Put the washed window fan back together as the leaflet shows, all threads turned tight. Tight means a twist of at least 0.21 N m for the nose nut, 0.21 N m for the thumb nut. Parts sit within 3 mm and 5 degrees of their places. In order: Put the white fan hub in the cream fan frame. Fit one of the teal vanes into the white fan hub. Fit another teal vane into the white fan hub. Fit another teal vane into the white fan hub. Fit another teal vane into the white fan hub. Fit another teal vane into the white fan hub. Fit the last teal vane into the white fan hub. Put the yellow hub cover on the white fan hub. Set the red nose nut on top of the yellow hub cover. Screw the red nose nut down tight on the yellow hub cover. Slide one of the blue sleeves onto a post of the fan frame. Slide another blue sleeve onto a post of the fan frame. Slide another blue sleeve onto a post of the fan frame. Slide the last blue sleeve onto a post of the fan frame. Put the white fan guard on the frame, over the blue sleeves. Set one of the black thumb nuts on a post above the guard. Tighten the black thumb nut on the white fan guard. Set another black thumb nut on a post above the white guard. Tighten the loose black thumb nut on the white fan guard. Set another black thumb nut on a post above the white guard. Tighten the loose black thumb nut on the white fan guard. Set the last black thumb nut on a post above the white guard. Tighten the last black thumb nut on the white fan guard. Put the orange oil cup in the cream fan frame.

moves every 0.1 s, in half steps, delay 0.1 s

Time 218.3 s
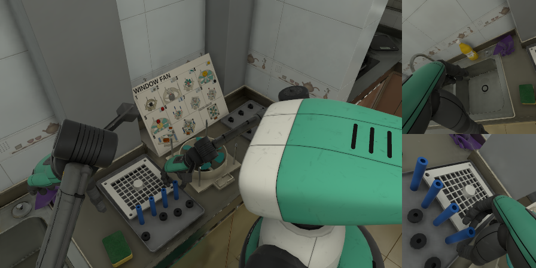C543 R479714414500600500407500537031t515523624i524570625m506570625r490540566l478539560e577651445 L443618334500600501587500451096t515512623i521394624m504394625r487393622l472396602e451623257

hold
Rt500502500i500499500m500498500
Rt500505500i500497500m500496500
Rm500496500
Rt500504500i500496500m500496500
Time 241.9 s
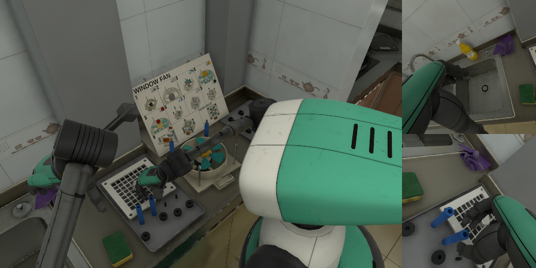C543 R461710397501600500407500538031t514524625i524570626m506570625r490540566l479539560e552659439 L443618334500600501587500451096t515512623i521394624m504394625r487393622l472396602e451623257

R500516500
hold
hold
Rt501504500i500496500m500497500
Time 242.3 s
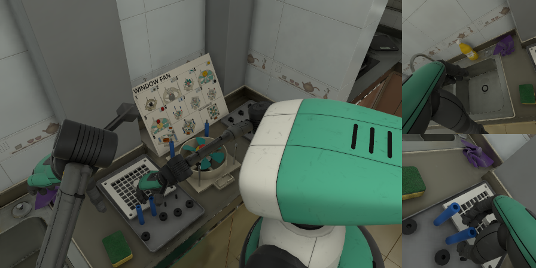C543 R461715397501600500407500538031t514524625i524570626m506570625r490540566l479539560e553661438 L443618334500600501587500451096t515512623i521394624m504394625r487393622l472396602e451623257

Rt501506500i500494500m500495500
Rt500506500i500494500m500495500
Rt500505500i500494500m500495500
Rt500505500i500494500m500495500
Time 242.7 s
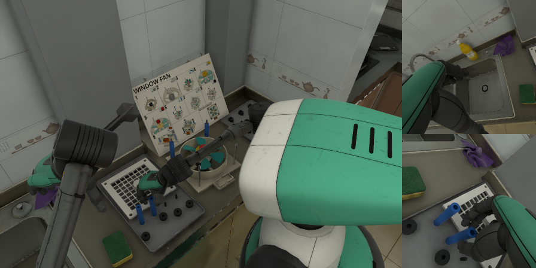C543 R460715397500600500407500538020t515529625i524564626m506565625r490540566l479539560e553661438 L443618334500600501587500451096t515512623i521394624m504394625r487393622l472396602e451623257

Rt500505500i500494500m500495500
Rt500505500i500493500m500494500
Rt500501500i500493500m500499500
Rt500505499i499498499m500498499
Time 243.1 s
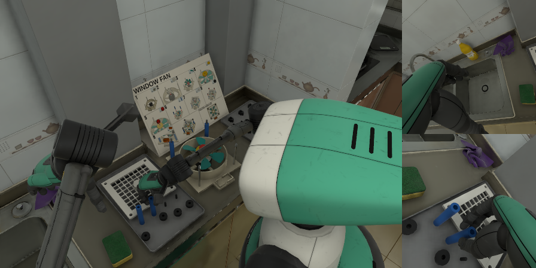C543 R460714397500600501407500538011t515533625i524558626m506561626r490540566l479539560e553661438 L443618334500600501587500451096t515512623i521394624m504394625r487393622l472396602e451623257

Rt501510497i499498498m500497498r500500498l500500498
Rt501509497i499499498r500500497
Rt501507498l500500497
Ri499497499r500500497
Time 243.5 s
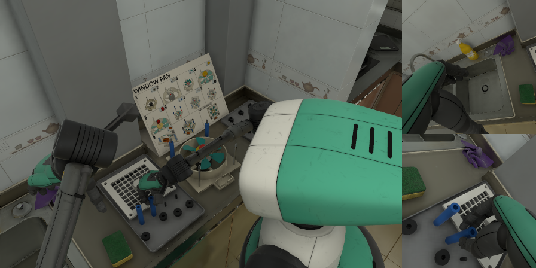C543 R460714397500600501407500538010t515534625i524558626m507561626r491540563l479539558e553661438 L443618334500600501587500451096t515512623i521394624m504394625r487393622l472396602e451623257

Rl500501498
hold
R500496500r499501498l500501498
R500478500
R500460500
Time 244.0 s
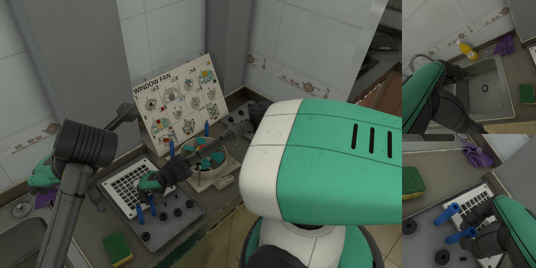C543 R460714397501600500407500538010t515534625i524558626m507561626r490541560l478540555e553661438 L443618334500600501587500451096t515512623i521394624m504394625r487393622l472396602e451623257

R502452499r500501499e498476507
R506450505l501500499
R525448528500496500500
R549448552500494500500
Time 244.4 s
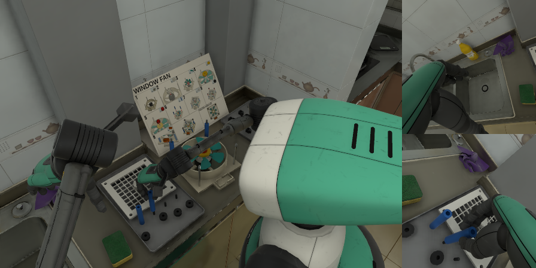C543 R461704398500600500407500537010t515534625i524558626m507561626r490541559l479540554e555655441 L443618334500600501587500451096t515512623i521394624m504394625r487393622l472396602e451623256

R563450565500492500500t501507498m499496498
R566452566500492500500i499496499m499495498
R565456564500492500500t501508498r500501499
R565458562499492498500l500501499
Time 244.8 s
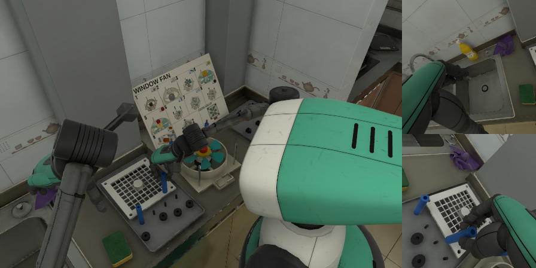C543 R474693411500600500405499532010t515534625i524557626m506561625r490541559l479540554e576648445 L444618334500600501587500451096t515512623i521394624m504394625r487393622l472396602e451623256

R569458563499492498500
R574456565500492500500r500500499
R575458561502492499500
R572462558501492498500
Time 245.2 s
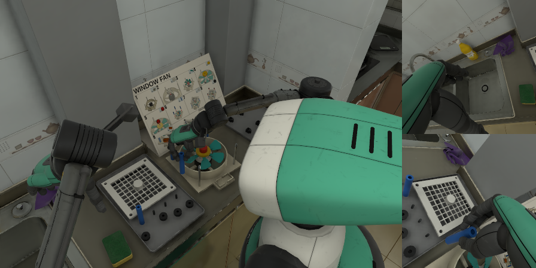C543 R488685423500600500404500527009t515534625i524557626m506560625r490542558l478541553e592641444 L443618334500600501587500451096t515512623i521394624m504394625r487393622l472396602e451623256

R573472555499492498500
R580482557500492500500e594468451
R589488559500492500500
R595490559500494500500
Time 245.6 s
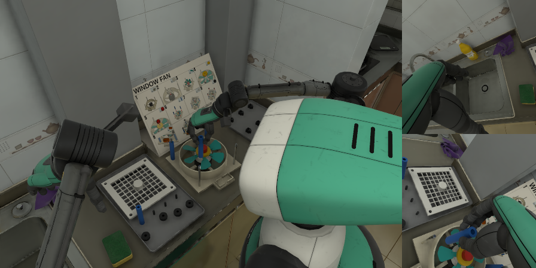C543 R504679435500600501402500521009t515534625i524557626m506560625r490542558l478541553e613633435 L443618334500600501587500451096t515512623i521394624m504394625r487393622l472396602e451623256

R592492556499494498500
R586492551501492498500
R585496547501490498500e552496443
R582502544499492498500e541504450
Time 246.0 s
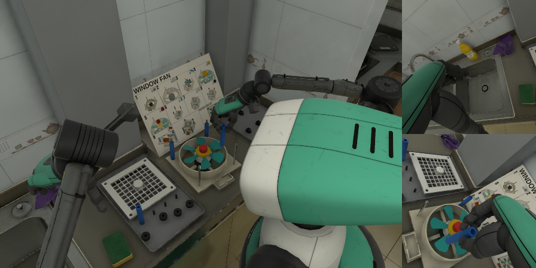C543 R524677446500600501401500516009t515534625i524557626m506560625r490542558l478541553e629628421 L444617334500600501587500451096t515512623i521394624m504394625r487393622l472396602e451623256

R552514528
R520524511
R502520501
hold
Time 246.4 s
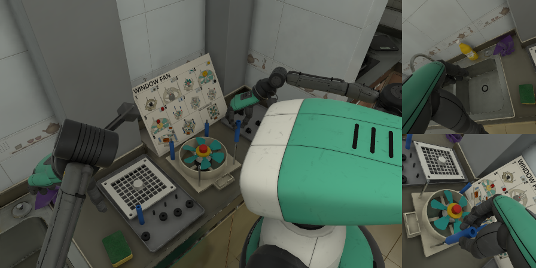C543 R536681452500600500401500513009t515534625i524557626m506560625r490542558l478541553e634628414 L444617334500600501587500451096t515512623i521394624m504394625r487393622l472396602e451623257

hold
hold
R502504499
R502508501501500502500
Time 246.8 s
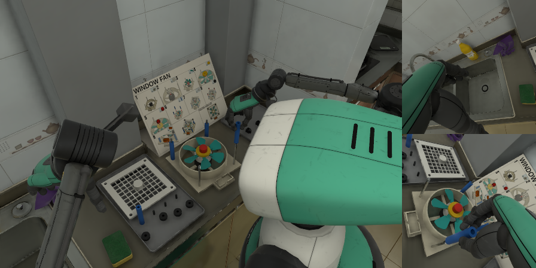C543 R535681452501600500401501513009t515534625i524557626m506560625r490542558l478541553e634628415 L443618334500600501587500451096t515512623i521394624m504394625r487393622l472396602e451623257

R502510501
R500510500
R500510500
R500510500
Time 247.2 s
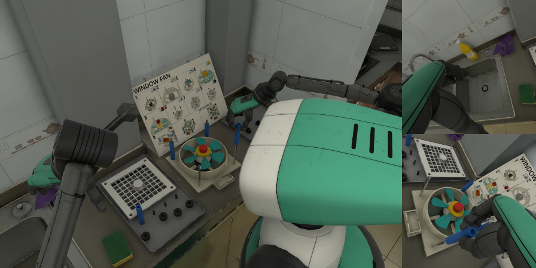C543 R536683453500600501401500513009t515534625i524557626m506560625r490542558l478541553e634628414 L443618334500600501587500451096t515512623i521394624m504394625r487393622l472396602e451623257

R500506500
Rt500508498
hold
hold
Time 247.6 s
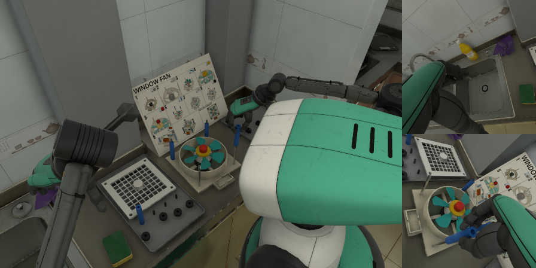C543 R536685453500600501401500513009t515534625i524557626m506560625r490542558l478541553e634628414 L443618334500600501587500451096t515512623i521394624m504394625r487393622l472396602e451623257

R500534500
R500566500
R500582500
R500580500
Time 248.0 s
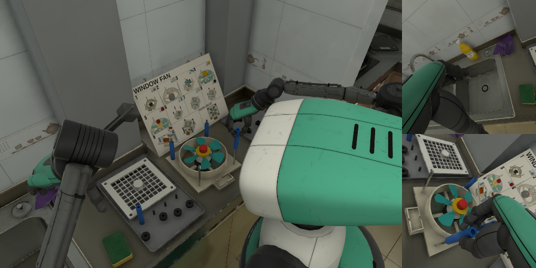C543 R536691453500600500401500513009t515534625i524557626m506560625r490542558l478541553e633628415 L443618334500600501587500451096t515512623i521394624m504394625r487393622l472396602e451623257

R502580499
R502576499e487512519
R500554500
R500528500t500506498i499497499m500497499
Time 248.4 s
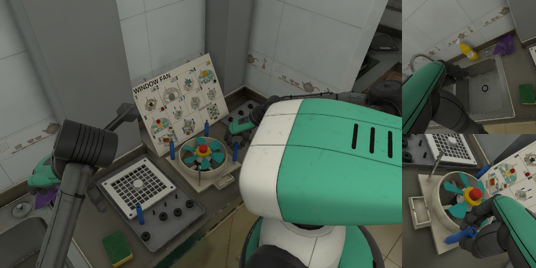C543 R536710453500600500401500512009t515534625i524557626m506560625r490542558l478541553e630630420 L443618334500600501587500451096t515512623i521394624m504394625r487393622l472396602e451623257

R500510500t500502500i500499500m500499500
Rt500499500i500501500m500501500
Rt500499500i500501500m500501500
Rt500498500i500502500m500502500
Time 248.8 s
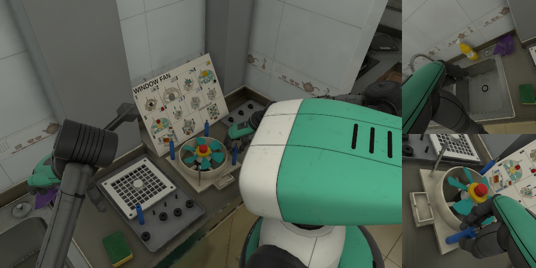C543 R536713453500600501401500512013t514532625i524558626m506562626r490542558l478541553e630630421 L443618334500600501587500451096t515512623i521394624m504394625r487393622l472396602e451623257

Rt500498500i500503500m500503500
Rt500495500i500508500m500506500r500500501l500499501
Rt500492500i500510500m500508500r500500503
Rt501494500m500505500r500499504l501498503
Rr500500504l501498503
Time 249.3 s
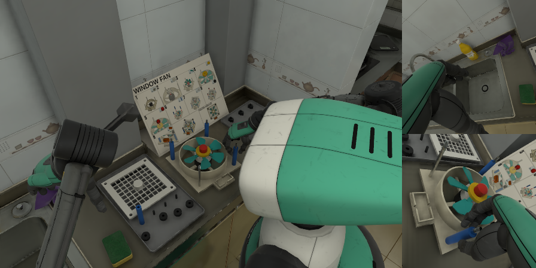C543 R536713453500600501401500513024t514527625i524566626m506568626r490542559l478541553e630630421 L443618334500600501587500451096t515512623i521394624m504394625r487393622l472396602e451623257

Rr500500503l501498503
Rr500500502l500500502
Rr500500502l500500502
hold
Rr500500502l500500502
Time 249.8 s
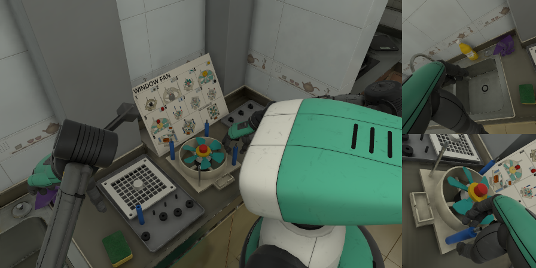C543 R536713453500600501401500513030t515524625i524569626m506570626r490541564l479539558e630630421 L443618334500600501587500451096t515512623i521394624m504394625r487393622l472396602e451623257

Rr500499501
hold
Rr500499501
hold
R500496500
R500482500
R500466500
R500458500
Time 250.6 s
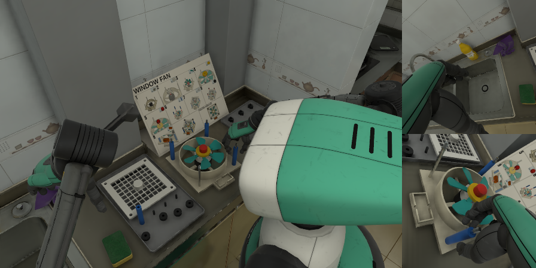C543 R536711453500600501401500513030t515524625i524569626m506570626r490540566l479539559e630629420 L443618334500600501587500451096t515512623i521394624m504394625r487393622l472396602e451623257

R499456498
R500456500
R494458495i500501500m501501500
R462464478500502500500
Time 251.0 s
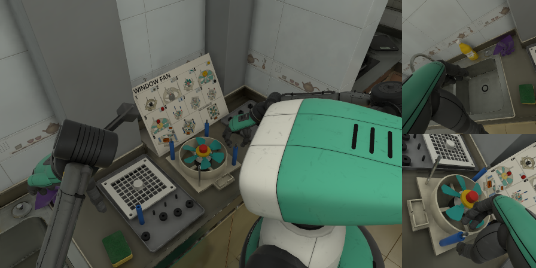C543 R536701453500600501401500513030t515524625i524569626m506570626r490540566l479539559e632628417 L443618334500600501587500451096t515512623i521394624m504394625r487393622l472396602e451623257

R427468457500506500500
R407476447498508501500
R404480443498508501500
R405484441500508500500t500499499
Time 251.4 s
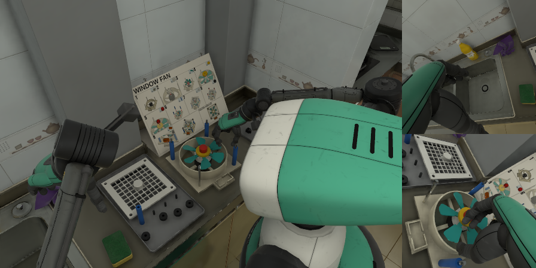C543 R523695445500600501401500516031t515524625i524570626m507571626r490540566l479539559e626628424 L444618334500600501587500451096t515512623i521394624m504394625r487393622l472396602e451623257

R405486441500508500500
R406488438501508502500
R408490436499508502500
R411496433498508501500
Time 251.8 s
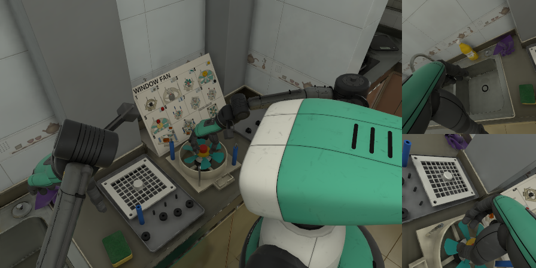C543 R500692431500600501403500522032t515523624i524570626m507571626r490540566l479539559e605637440 L444618334500600501587500451096t515512623i521394624m504394625r487393622l472396602e451623257

R411500433500508500500e384534537
R414502430500508500500
R415504427500508500500
R417510425500508500500
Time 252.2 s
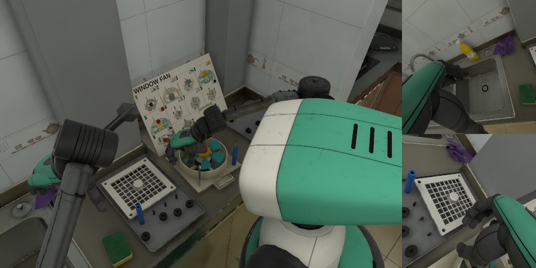C543 R481692417501600500404501528032t515523624i524570626m507571626r490540566l479539559e579644446 L443618334500600501587500451096t515512623i521394624m504394625r487393622l472396602e451623257

R419512424501508502500
R420516422499508502500e384522481
R422520421498508501500
R424522422500506500500
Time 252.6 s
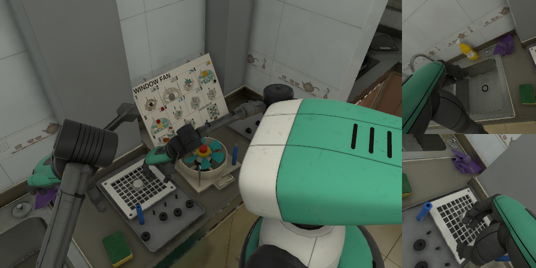C543 R463695401500600500406500534032t515523624i524570626m507571626r490540566l479539559e553650442 L443618334500600501587500451096t515512623i521394624m504394625r487393622l472396602e451623257

R430526427500506500500
R456528453
R486526481501502502500
R502514499
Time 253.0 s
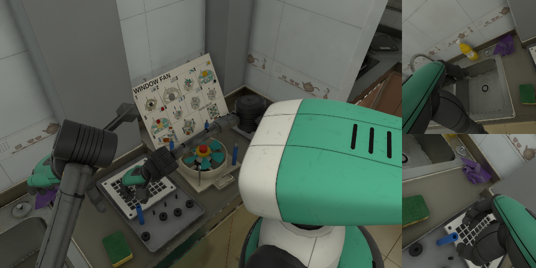C543 R451701389501600500407501538032t515523624i524570626m507571626r490540566l479539559e540654435 L443618334500600501587500451096t515512623i521394624m504394625r487393622l472396602e451623257

hold
hold
R500502500
R500504500
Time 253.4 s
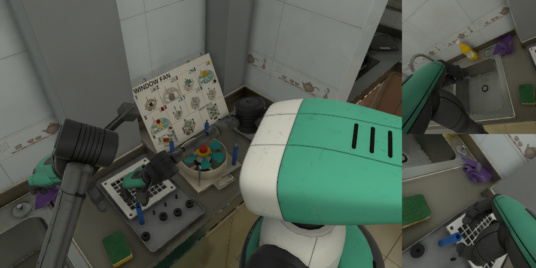C543 R451702389500600500407500538032t515523624i524570626m507571626r490540566l479539559e540655435 L444618334500600501587500451096t515512623i521394624m504394625r487393622l472396602e451623257

R500520500
R500538500
R500548500
R500544500e501512498
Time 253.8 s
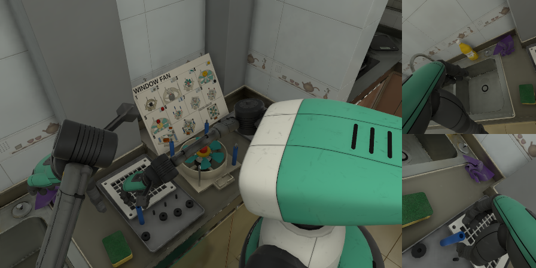C543 R451708389500600500407500538032t515523624i524570626m507571626r490540566l479539559e540658434 L443618334500600501587500451096t515512623i521394624m504394625r487393622l472396602e451623257

R500534500
R500522500
R500510500
hold
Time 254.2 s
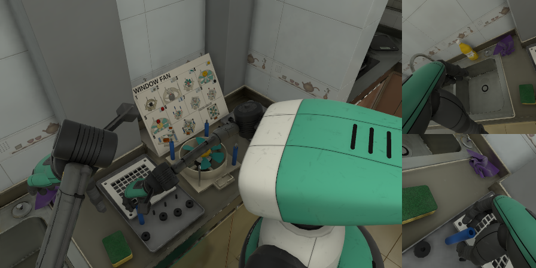C543 R451714389500600500407500538032t515523624i524570626m507571626r490540566l479539559e540659434 L443618334500600501587500451096t515512623i521394624m504394625r487393622l472396602e451623257

hold
Rt500504500i500493499m500494499
hold
Ri500494500m500494500
Rt500503500i500496500m500495500
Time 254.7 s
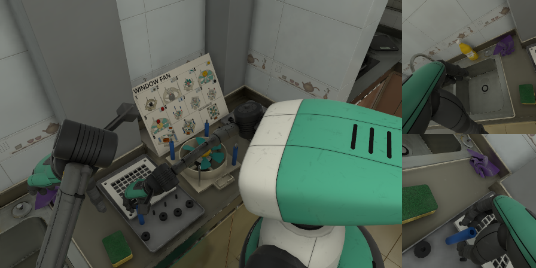C543 R451714389500600500407500538023t515526624i524564625m507566625r490540566l479539559e540659434 L443618334500600501587500451096t515512623i521394624m504394625r487393622l472396602e451623257

Rt500503500i500496500m500495500
Rt500503500i500495500m500495500
Rt500504500i500495500m500495500
Rt500504500i499495500m500495500
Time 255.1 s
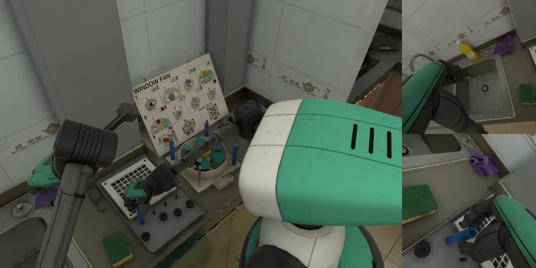C543 R451714389500600500407500538016t515529624i524560625m507560625r490540566l479539559e540659434 L443618334500600501587500451096t515512623i521394624m504394625r487393622l472396602e451623257

Rt500499500i499495500m500499500
hold
Rt500505499i500498499m499497499r500500499
Rt500509498m499496498r500500497l501501498
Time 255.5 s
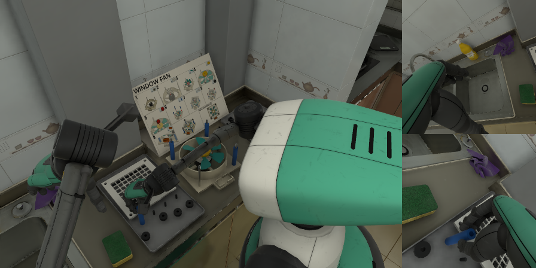C543 R451714389500600500407500538013t515528624i524555626m507558626r490540566l479539559e540659434 L443618334500600501587500451096t515512623i521394624m504394625r487393622l472396602e451623257

Rt500507499i500500499m500497499
Ri499499499m500497499r500500497l501500497
Ri499498499r500500497l500500498
Rt500506499l500500498
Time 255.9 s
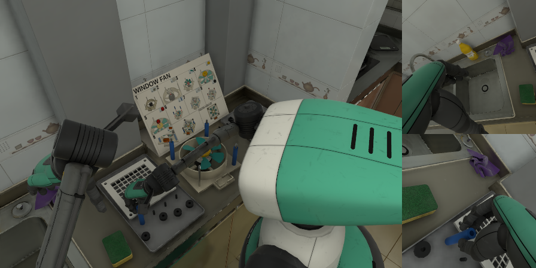C543 R451714389500600500407500538011t515531624i524556625m506558626r491540563l479539557e540659434 L443618334500600501587500451096t515512623i521394624m504394625r487393622l472396602e451623257

Rr499501498l500501498
R500488500
R500470500m500496498r500501498
R500454500l500500499
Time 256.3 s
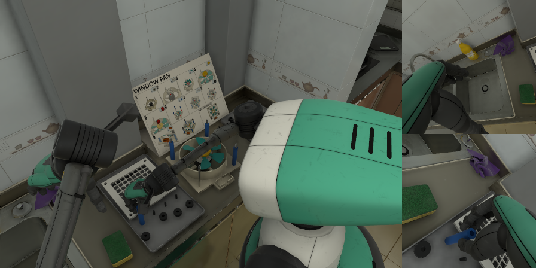C543 R451713389500600500407500538011t515531625i524556625m506558626r490541560l479540555e540658434 L443618334500600501587500451096t515512623i521394624m504394625r487393622l472396602e451623257

R502448499r500501499
R516444510500492500500t500507498
R540438530500480500500
R560434547500472500500i500497499r500500499l500501499e582458544
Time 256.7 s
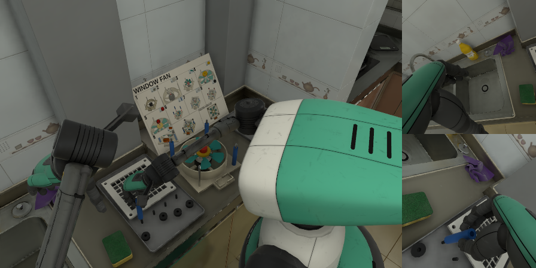C543 R452703389500600500407500536011t515531625i524556625m506558625r490542559l478540554e542655436 L443618334500600501587500451096t515512623i521394624m504394625r487393622l472396602e451623257

R571434554500470500500m500495498e598454541
R573438555500468500500r500501499
R573444555500468500500
R574452557500468500500
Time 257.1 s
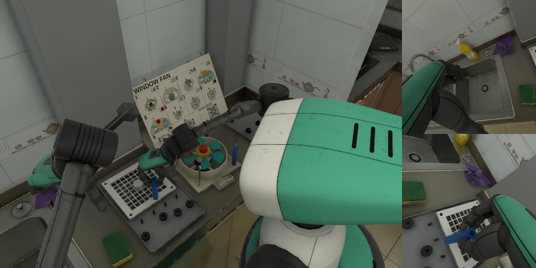C543 R468688401500600500401500512010t515531624i524556625m507558625r490542558l478541553e567645445 L444618334500600501587500451096t515512623i521394624m504394625r487393622l472396602e451623256

R577456560499468498500
R582462563501468498500
R584470564500468500500
R584480564500468500500
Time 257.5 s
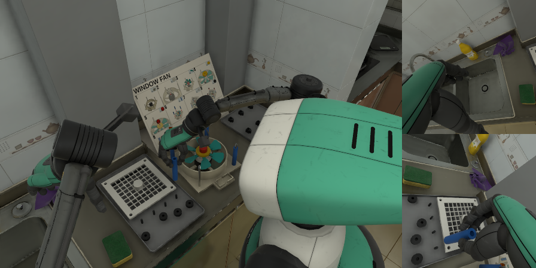C543 R482680412500600501400500492010t515531624i524556625m507558625r490543558l478541553e585640445 L443618334500600501587500451096t515512623i521394624m504394625r487393622l472396602e451623256

R584488564499468498500
R566502551499476498500
R533520528500488500500
R509526508499496498500t501508498m499495498r500500499l500500499
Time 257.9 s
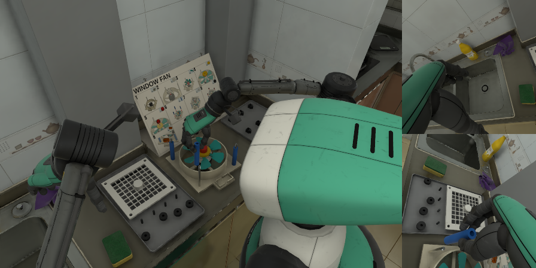C543 R500678425499600501405500470010t515531624i524556625m507558625r490543558l478541553e606635439 L444617334500600501587500451096t515512623i521394624m504394625r487393622l472396602e451623256

hold
R498504501
hold
hold
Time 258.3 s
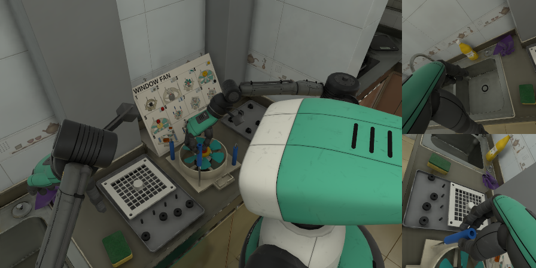C543 R500681426500600500405500469010t515531624i524556625m506557625r490542557l478541552e606635439 L443618334500600501587500451096t515512623i521394624m504394625r487393622l472396602e451623256

hold
R499502498504500499500
R498506499508500498500
R498510499
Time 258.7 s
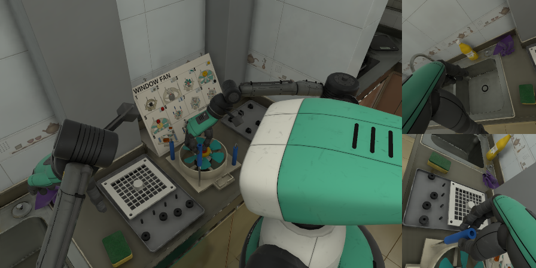C543 R500682426501600503405502469010t515531624i524556625m506557625r490542557l478541552e605636439 L443618334500600501587500451096t515512623i521394624m504394625r487393622l472396602e451623256

R500510500
R502512499
R502512499
hold
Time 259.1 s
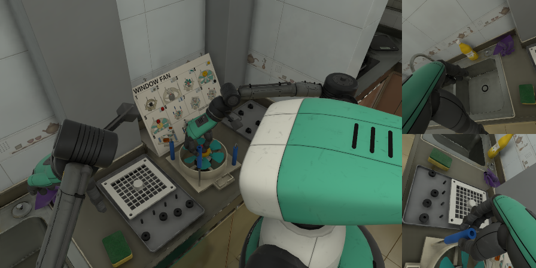C543 R500685425501600504405502469010t515531624i524556625m506557625r490542557l478541552e605636439 L443618334500600501587500451096t515512623i521394624m504394625r487393622l472396602e451623256

hold
hold
R500532500
R500564500
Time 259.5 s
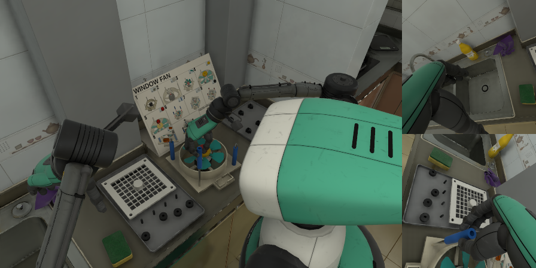C543 R500687426501600504405502469010t515531624i524556625m506557625r490542557l478541552e605636439 L443618334500600501587500451096t515512623i521394624m504394625r487393622l472396602e451623256

R500580500
R500580500
R500580500
R501574498
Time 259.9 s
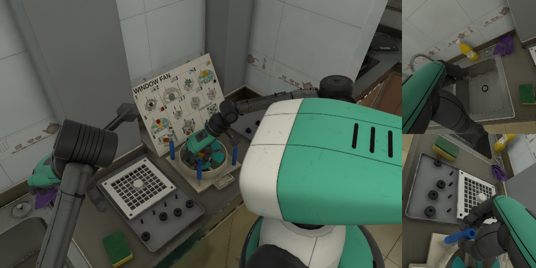C543 R500705426502600504405503469010t515531624i524556625m506557625r490542557l478541552e603639440 L443618334500600501587500451096t515512623i521394624m504394625r487393622l472396602e451623256

R502552499
R500530500t500506499i499498500m500497499
Rt500502500i500499500m500499500
Rt500499500i500501500m500501500
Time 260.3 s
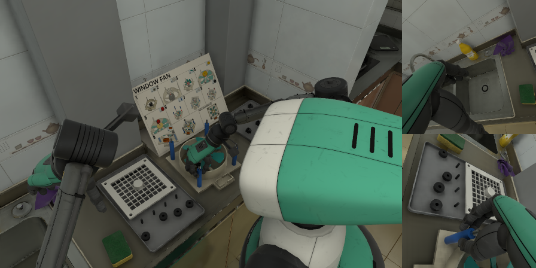C543 R500713426502600504405503469011t515531625i524556625m506558626r490542557l478541552e602640441 L443618334500600501587500451096t515512623i521394624m504394625r487393622l472396602e451623256

Rt500499500
Rt500498500i500502500m500502500
Rt500498500i500503500m500502500
Rt500495500i500508500m500507500r500499501l500499501
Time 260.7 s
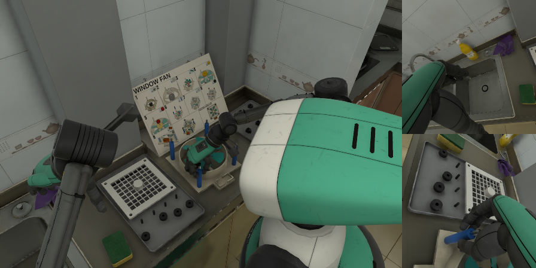C543 R500712426501600504405503469015t515529625i524558625m506560626r490542557l478541552e602640441 L443618334500600501587500451096t515512623i521394624m504394625r487393622l472396602e451623256

Rt500494500i500511500m500510500r500499502l501498503
Rt500497499r500498506l501498503
Rr500499506l501499505
hold
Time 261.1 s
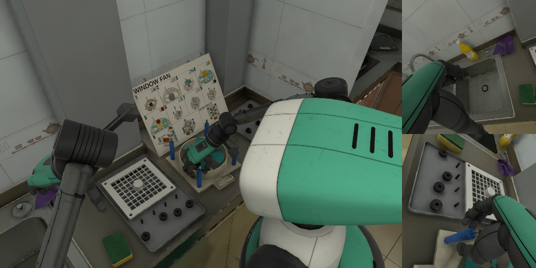C543 R500712426501600504405503469029t515524624i524569625m506569626r490540562l479539556e602640441 L443618334500600501587500451096t515512623i521394624m504394625r487393622l472396602e451623256

hold
Rr500500502l500500502
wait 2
R500482500
R500466500
